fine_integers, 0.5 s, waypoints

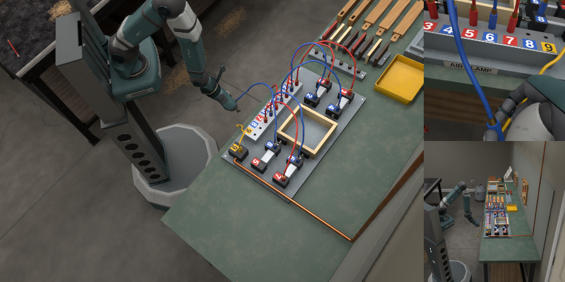R 412 -147 844, 30 39 -87, 31 -90 -30, 2, tips 19 35 106, 18 57 107, 6 45 63. Base. Camera 326 -1014 2100, -3 50 -87, 96 -22 -16
41178,-14698,84388,-27043,-3536,-5123,182,1862,3458,10572,1843,5749,10748,602,4531,6263,0,0,0

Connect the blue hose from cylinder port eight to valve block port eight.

43825,-21600,96300,-28185,-4444,-6242,0,2031,5496,9351,2281,3824,9349,602,4534,6255,-3,0,0
